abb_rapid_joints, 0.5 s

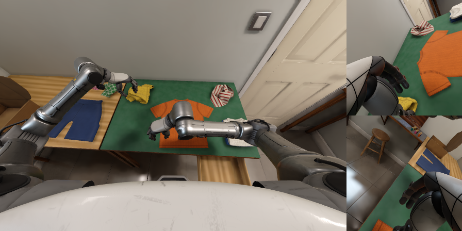R joints 40 28 -69 131 45 -71 7, 371 72 920, 0 0 -100, -1 100 0, 43, tips 14 21 134, 25 80 135, 6 81 135, -11 81 131. L joints 29 53 -23 115 71 -70 -7, 611 255 1009, 2 -5 -100, -60 80 -5, 43, tips 14 -22 134, 25 -80 135, 6 -80 135, -11 -81 131. Torso joints 811. Base. Head 0 56. Camera 126 2 1498, 56 0 -83, 0 -100 0
T_ROB_R: MoveAbsJ [39.7,28.3,-69.2,131.0,44.9,-70.6,6.8], vmax, fine, tool0;
T_ROB_R: g_MoveTo 42.9;
T_ROB_R: Set_thumb [13.8,21.4,134.2];
T_ROB_R: Set_index [24.7,80.0,135.0];
T_ROB_R: Set_middle [6.3,80.9,135.0];
T_ROB_R: Set_ring [-11.2,81.0,131.4];
T_ROB_L: MoveAbsJ [29.4,53.1,-23.5,115.3,70.5,-70.3,-7.1], vmax, fine, tool0;
T_ROB_L: g_MoveTo 42.5;
T_ROB_L: Set_thumb [13.8,-21.7,133.9];
T_ROB_L: Set_index [25.1,-80.3,134.9];
T_ROB_L: Set_middle [6.3,-80.5,135.2];
T_ROB_L: Set_ring [-11.2,-81.0,131.3];
Set_torso [811.3];
Set_base [0.0,0.0,0.0];
Set_head [0.1,56.1];

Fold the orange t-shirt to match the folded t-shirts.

T_ROB_R: MoveAbsJ [37.8,28.3,-70.5,129.4,42.6,-68.4,5.1], vmax, fine, tool0;
T_ROB_R: g_MoveTo 43.0;
T_ROB_R: Set_thumb [13.5,21.5,134.1];
T_ROB_R: Set_index [24.7,80.7,134.9];
T_ROB_R: Set_middle [6.3,80.8,135.0];
T_ROB_R: Set_ring [-11.2,80.8,131.3];
T_ROB_L: MoveAbsJ [33.3,45.8,-30.4,105.5,74.4,-67.9,-24.5], vmax, fine, tool0;
T_ROB_L: g_MoveTo 42.7;
T_ROB_L: Set_thumb [13.9,-21.4,133.9];
T_ROB_L: Set_index [25.2,-80.3,134.8];
T_ROB_L: Set_middle [6.3,-80.4,135.2];
T_ROB_L: Set_ring [-11.3,-80.8,131.3];
